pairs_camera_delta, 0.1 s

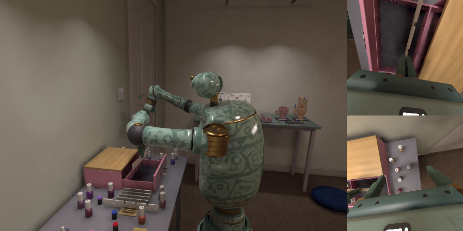R -199 31 1539, -40 89 24, 10 -22 97, 110. L -179 221 1296, -1 97 23, -97 -6 22, 3. Base. Camera 661, 1 -97 -23

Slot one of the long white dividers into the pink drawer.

R: position x=+0 y=+0 z=-1 | L: position x=+0 y=+21 z=+12 rotation rx=+0.4 ry=-2.0 rz=-0.1 grip=-3 | base forward=+0 left=+0 turn_left=+0.0
